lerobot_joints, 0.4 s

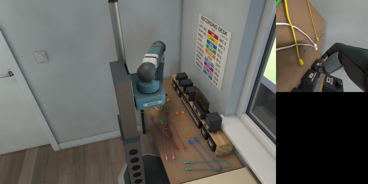R joints -62 85 115 -81 -65, 288 383 93, 75 25 -62, -32 95 0, 11, tips 15 29 124, 15 65 126, 6 43 74. Torso joints 826. Base. Camera -148 -997 1219, 11 79 -60, 97 -21 -9
{"j1.pos": -62.3, "j2.pos": 84.7, "j3.pos": 115.3, "j4.pos": -80.7, "j5.pos": -64.6, "grip.pos": 11, "thumb_x.pos": 15.4, "thumb_y.pos": 28.6, "thumb_z.pos": 124.1, "index_x.pos": 15.0, "index_y.pos": 65.3, "index_z.pos": 125.7, "middle_x.pos": 6.1, "middle_y.pos": 43.4, "middle_z.pos": 74.2, "t1.pos": 826.5, "forward.pos": 0.0, "left.pos": 0.0, "turn_left.pos": 0.0}

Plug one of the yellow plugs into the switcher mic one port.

{"j1.pos": -60.5, "j2.pos": 90.2, "j3.pos": 108.3, "j4.pos": -79.2, "j5.pos": -64.7, "grip.pos": 12, "thumb_x.pos": 15.3, "thumb_y.pos": 29.0, "thumb_z.pos": 124.1, "index_x.pos": 14.7, "index_y.pos": 65.8, "index_z.pos": 125.6, "middle_x.pos": 6.1, "middle_y.pos": 43.4, "middle_z.pos": 73.8, "t1.pos": 826.5, "forward.pos": 0.0, "left.pos": 0.0, "turn_left.pos": 0.0}
